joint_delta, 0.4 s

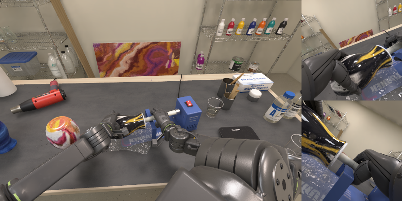R joints -41 44 10 127 -36 -44 90, 404 -416 74, 59 -20 -78, 68 -41 61, 38, tips 13 14 105, 13 66 105, 3 65 105, -10 65 102, -23 66 92. L joints 67 -6 -93 79 -155 43 -100, 466 -276 105, 1 -43 -90, -82 51 -25, 81, tips 4 9 102, 12 -94 101, 1 -95 101, -12 -96 99, -25 -89 85. Torso joints 690. Camera 107 -65 607, 49 -56 -67, -75 -66 0

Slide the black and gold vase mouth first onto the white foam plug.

R499507497502499511496498t500500500i512495500m500500500r500500500l500500500 L499495496495506486493499t500502500i500498499m500498499r500498499l500498499
